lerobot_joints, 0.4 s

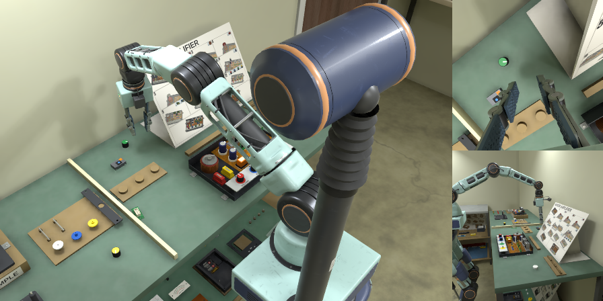R joints -5 56 -16 59 13 60 12, 708 -42 959, 10 -5 -99, -35 -94 1, 36. Torso joints 398. Base. Camera -273 573 1904, 51 -53 -68, -72 -70 1
{"j1.pos": -5.2, "j2.pos": 56.2, "j3.pos": -16.1, "j4.pos": 58.8, "j5.pos": 12.6, "j6.pos": 60.3, "j7.pos": 11.6, "grip.pos": 26, "t1.pos": 397.6, "forward.pos": 0.0, "left.pos": 0.0, "turn_left.pos": 0.0}

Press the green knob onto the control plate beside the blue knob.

{"j1.pos": -5.5, "j2.pos": 72.2, "j3.pos": -18.6, "j4.pos": 31.4, "j5.pos": 13.9, "j6.pos": 70.4, "j7.pos": 28.4, "grip.pos": 26, "t1.pos": 397.6, "forward.pos": 0.0, "left.pos": -0.2, "turn_left.pos": 0.0}
